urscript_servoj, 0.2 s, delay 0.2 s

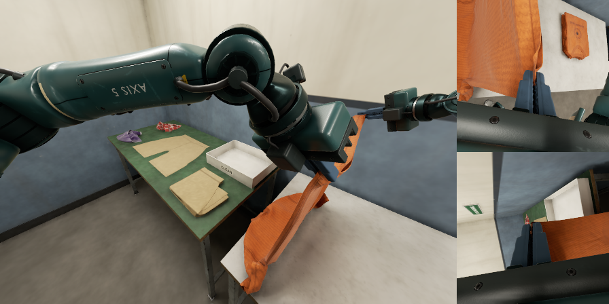R joints 106 79 -90 76 -68 41 -126, 599 -520 1300, 90 21 -38, -31 -29 -90, 3. L joints 113 9 -77 106 -76 55 51, 299 -180 1303, 4 -70 -71, -81 -43 39, 3. Torso joints 499. Base. Head -5 30. Camera 119 -8 1452, 86 -8 -50, -9 -100 0
servoj([1.8577, 1.3839, -1.5787, 1.3345, -1.1790, 0.7216, -2.2065]) # right
rq_move(249) # right
servoj([1.9674, 0.1597, -1.3472, 1.8549, -1.3294, 0.9649, 0.8920]) # left
rq_move(247) # left
set_torso([0.499])
set_base([0.000, 0.000, 0.0000])
set_head([-0.0880, 0.5249])

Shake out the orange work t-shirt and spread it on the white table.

servoj([1.8954, 1.3538, -1.5449, 1.2976, -1.2117, 0.7879, -2.1781]) # right
rq_move(255) # right
servoj([1.9981, 0.1497, -1.3016, 1.8019, -1.2744, 1.0149, 0.8628]) # left
rq_move(244) # left
set_torso([0.475])
set_base([0.000, 0.000, -0.0001])
set_head([-0.0872, 0.5236])
